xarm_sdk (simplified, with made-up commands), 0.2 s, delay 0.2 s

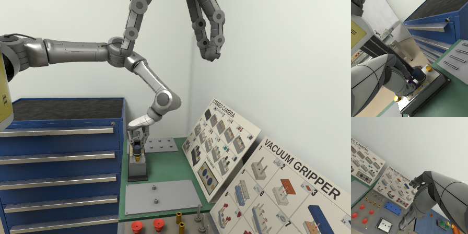R 569 -336 498, 0 0 -100, 100 0 0, 104, tips 9 -10 133, 25 112 135, 7 113 135, -11 113 131. L 529 159 97, -4 -1 -100, 98 -17 -4, 2, tips 16 -37 134, 18 -63 136, 7 -48 68, -11 -47 60. Base. Camera 516 -672 509, 19 93 -32, 98 -19 4
right.set_servo_cartesian([569.4, -336.4, 498.4, -179.9, 0.0, 90.0])
right.set_gripper_position(850)
right.move_thumb(8.8, -10.0, 133.1)
right.move_index(24.9, 112.3, 134.9)
right.move_middle(6.5, 112.7, 135.3)
right.move_ring(-11.4, 113.1, 131.3)
left.set_servo_cartesian([528.6, 159.1, 96.9, -177.6, 1.2, 80.2])
left.set_gripper_position(18)
left.move_thumb(16.4, -37.2, 134.2)
left.move_index(17.8, -62.9, 135.6)
left.move_middle(6.6, -48.3, 67.7)
left.move_ring(-10.8, -47.0, 60.2)
base.move(0.0, 0.0, 0.0)

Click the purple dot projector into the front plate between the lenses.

right.set_servo_cartesian([569.3, -336.5, 498.4, -179.8, 0.0, 90.0])
left.set_servo_cartesian([528.9, 158.9, 92.9, -177.7, 1.2, 80.2])
left.set_gripper_position(0)
left.move_thumb(21.4, -57.2, 127.2)
left.move_index(21.0, -43.0, 127.5)
left.move_ring(-10.8, -47.1, 60.2)
base.move(0.0, 0.1, 0.0)
